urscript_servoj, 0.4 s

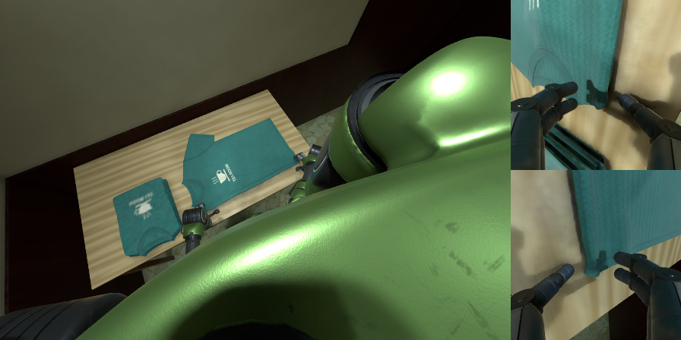R joints 58 -12 91 -6 -83 -53, 298 -471 36, 55 -4 -84, 83 -5 55, 50, tips 0 -36 146, 12 31 147, -12 30 147. L joints -23 -24 101 2 -83 19, 331 139 37, 54 -3 -84, -84 5 -54, 51, tips 0 38 146, 12 -30 147, -12 -30 147. Torso joints 795. Base. Camera 79 -30 975, 31 -19 -93, -52 -85 0
servoj([1.0100, -0.2059, 1.5910, -0.0982, -1.4509, -0.9319]) # right
rq_move(154) # right
set_thumb([0.000, -0.036, 0.146]) # right
set_index([0.012, 0.031, 0.147]) # right
set_middle([-0.012, 0.030, 0.147]) # right
servoj([-0.3933, -0.4207, 1.7562, 0.0412, -1.4561, 0.3299]) # left
rq_move(152) # left
set_thumb([0.000, 0.038, 0.146]) # left
set_index([0.012, -0.030, 0.147]) # left
set_middle([-0.012, -0.030, 0.147]) # left
set_torso([0.795])
set_base([0.000, 0.000, 0.0000])

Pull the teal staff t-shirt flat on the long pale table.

servoj([1.0179, -0.2134, 1.6256, -0.0922, -1.4875, -0.9313]) # right
rq_move(152) # right
set_index([0.012, 0.030, 0.147]) # right
set_middle([-0.012, 0.031, 0.147]) # right
servoj([-0.4055, -0.4346, 1.7942, 0.0318, -1.4848, 0.3306]) # left
rq_move(157) # left
set_thumb([0.000, 0.034, 0.146]) # left
set_index([0.012, -0.031, 0.147]) # left
set_middle([-0.012, -0.031, 0.147]) # left
set_base([0.000, 0.000, 0.0001])
